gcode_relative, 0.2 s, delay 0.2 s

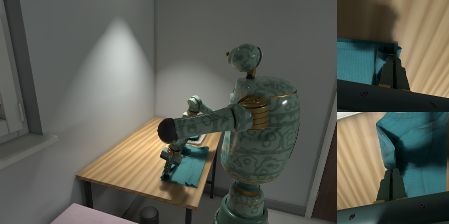R 374 -263 159, 16 -2 -99, -98 8 -16, 3. L 429 73 57, 29 -3 -96, 95 -9 29, 3. Base. Camera 165 1044 704, 25 -92 -30, -96 -26 2

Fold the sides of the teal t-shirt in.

T1 G91 G1 X-18.5 Y1.7 Z-10.9 A0.1 B-0.2 C0.0 S4.7
T2 G91 G1 X-5.2 Y0.7 Z-2.3 A0.0 B0.0 C0.0 S5.6
